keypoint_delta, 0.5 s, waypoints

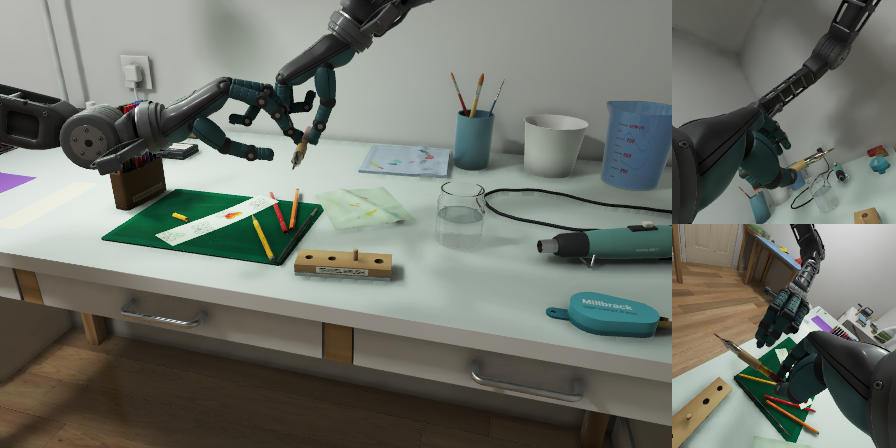R -43 207 733, -1 100 -6, -100 -1 -4, 4, tips 16 38 124, 21 58 123, 4 57 122, -10 40 66. L -83 190 671, 87 49 7, -48 87 -9, 30, tips 15 -24 124, 24 -70 125, 6 -69 125, -10 -40 67. Base. Camera 372, 0 43 90, 100 0 0

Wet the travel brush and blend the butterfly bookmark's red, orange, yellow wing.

R554481492540490548550496559t502519492i500491497m501493497r500500500 L457527486508483533480497575t500500500i500500500m500500499r500500499 B500500500
